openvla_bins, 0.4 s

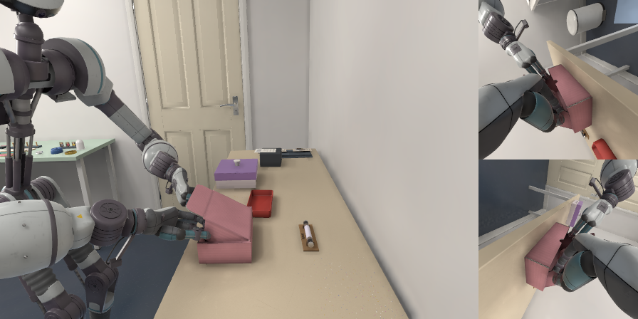R -95 199 829, 96 26 1, 5 -23 97, 0, tips 21 48 153, 30 69 155, 5 68 154. L -81 140 1017, 96 27 -1, 11 -35 93, 0, tips 22 -48 153, 29 -67 155, 6 -68 154. Base. Camera 1295, -6 -96 -29

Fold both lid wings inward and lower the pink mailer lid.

128 128 128 128 128 128 10 128 124 128 128 132 128 128 131 128 128 128 128 128 128 128 0 128 128 128 128 128 128 128 128 128 128 128 128
